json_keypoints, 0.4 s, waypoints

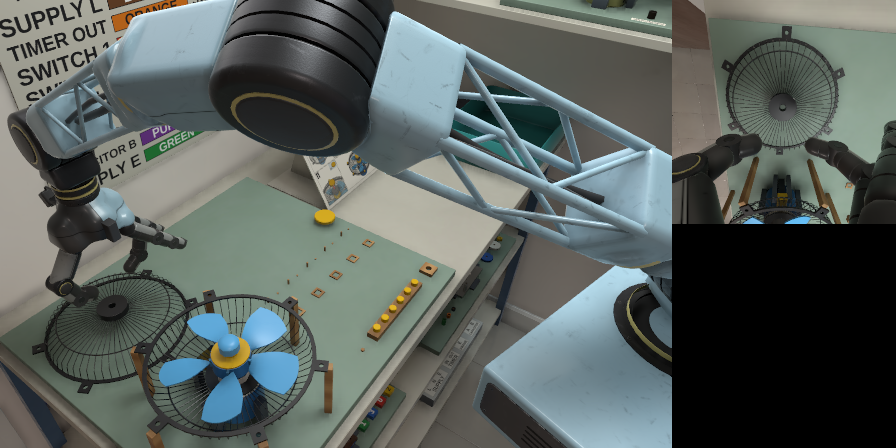R 706 489 142, -1 -2 -100, 30 -95 2, 52, tips 0 -39 161, 30 125 157, 0 36 163, -30 123 159. Base. Camera 0 584 763, 61 -49 -63, -61 -79 2
{"arm": {"points": [706.5, 491.0, 262.0, 694.7, 523.0, 141.4, 716.6, 454.3, 142.6], "thumb": [0.0, -39.0, 161.0], "index": [30.3, 124.5, 157.1], "middle": [0.0, 36.5, 163.0], "ring": [-30.3, 123.0, 158.6]}, "base": [0.0, 0.0, 0.000]}

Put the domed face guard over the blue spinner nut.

{"arm": {"points": [728.8, 496.9, 221.2, 714.1, 529.7, 101.1, 744.2, 463.4, 101.4], "thumb": [0.0, -39.3, 161.0], "index": [30.3, 124.3, 157.5], "middle": [0.0, 36.5, 162.6], "ring": [-30.3, 125.2, 156.7]}, "base": [0.2, 0.1, 0.000]}
